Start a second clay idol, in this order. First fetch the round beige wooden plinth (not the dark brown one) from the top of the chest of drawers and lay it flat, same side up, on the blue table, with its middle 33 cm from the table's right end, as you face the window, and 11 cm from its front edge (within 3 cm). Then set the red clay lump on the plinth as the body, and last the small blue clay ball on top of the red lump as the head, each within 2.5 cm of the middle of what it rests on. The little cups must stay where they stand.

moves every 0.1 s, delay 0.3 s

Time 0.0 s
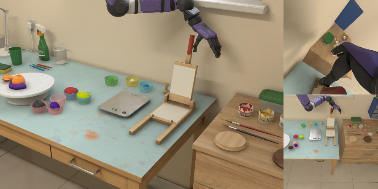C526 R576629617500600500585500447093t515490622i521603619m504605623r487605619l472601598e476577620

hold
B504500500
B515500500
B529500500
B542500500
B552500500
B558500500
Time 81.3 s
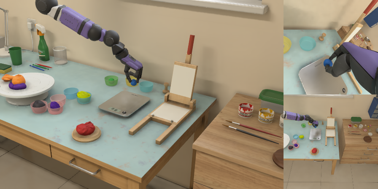C526 R489669623493600501599507490003t515532622i516566622m506534579r492529571l483531563e393580642

R472498453499513501500
R471498453499513500500
R471499453500512500500
R472499453500512501500
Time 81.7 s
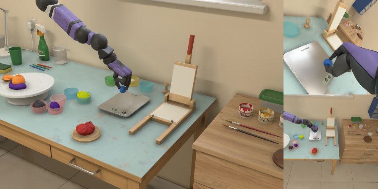C526 R476668599494600503595507469003t515532622i516566622m506534579r492529571l483531563e394579650

R472498452499512501500
R471498453500512501500
R471498453500513500500
R472499453499513500500
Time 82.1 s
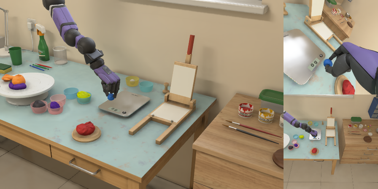C526 R465668581494600503589507455003t516532622i516566622m506534579r492529571l483531563e402580651

R473501457500511501500
R476503459500510501500
R480506464500508501500
R483509471500506500500
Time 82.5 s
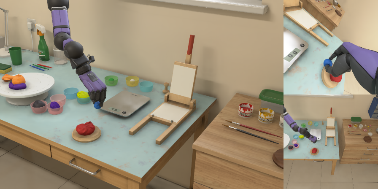C526 R452668559495600505578507438003t516532622i516566622m506534579r492529571l483531563e407581642

R487509476499504500500
R490508483499503501500
R495505491
R499502497500500500500
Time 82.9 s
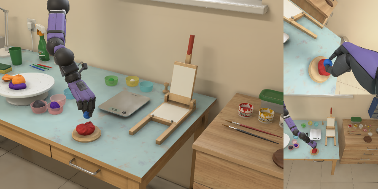C526 R446671547496600505573507432003t516532622i516566622m506534579r492529571l483531563e409581632

hold
hold
R500503501
R500506501
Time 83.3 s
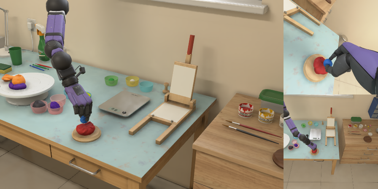C526 R445672545495600505572507431003t516532622i516566622m506534579r492529571l483531563e409581629

R500507500
R500506499
R500505500
R500504500
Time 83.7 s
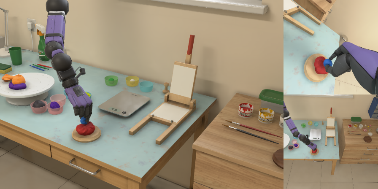C526 R445674545495600505572507431003t516532622i516566622m506534579r492529571l483531563e409581628

hold
R500502501
Rt500504499
hold
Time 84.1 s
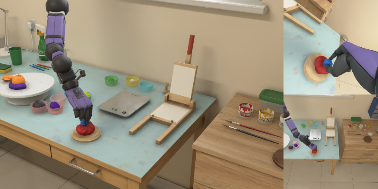C526 R445676545495600505572507431003t516532622i516566622m506534579r492529571l483531563e409581627

hold
R500500500t500502499i500498500l501500501
Rt500495500i500504501m500501503r500501502l500500502
R500500500t500488500i500509500r500502504l500500505
Rt500486500i500511500m500501503r499502505
Rm500501503l500500504
Rm500501503r500500502l500501502
Rm500501503r500500501l500501502
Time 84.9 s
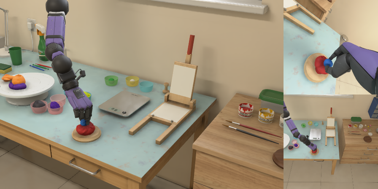C526 R445676545495600505572507431014t515525622i516572623m506535581r492531574l482531566e409581627

Rt500493500i500507499r500500501
R500499500t500492500i500508499m500500502l500501502
R500497500
R500494501
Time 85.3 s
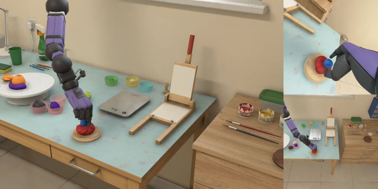C526 R445676545495600505572507431025t515517622i516578623m506536585r491531578l482531569e409581627

R500489501
R500480500
R500471499
R500463500
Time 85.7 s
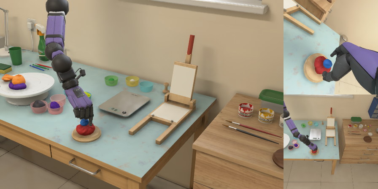C526 R445673545495600505572507431036t515510622i516585622m506536586r491532578l482532570e409581629

R500458501
R500460500
R500467500
R500481499
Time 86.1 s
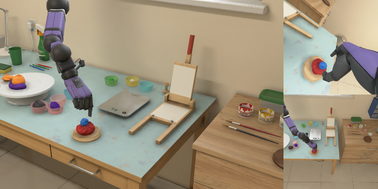C526 R445657545495600504572507431036t515510622i516585622m506536586r491532578l482532570e409581635

R500494500
hold
hold
hold
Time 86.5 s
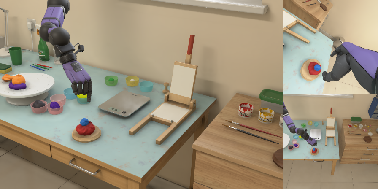C526 R445648545495600505572507431036t515510622i516585622m506536586r491532578l482532570e408581636

hold
hold
hold
hold
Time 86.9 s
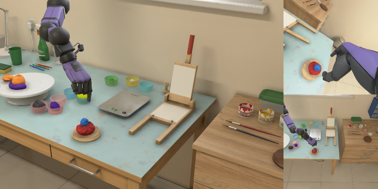C526 R445648545495600505572507431036t515510622i516585622m506536586r491532578l482532570e408581636

hold
hold
hold
hold
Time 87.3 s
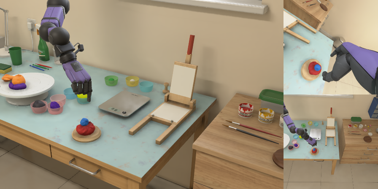C526 R445648545495600505572507431036t515510622i516585622m506536586r491532578l482532570e408581636

done
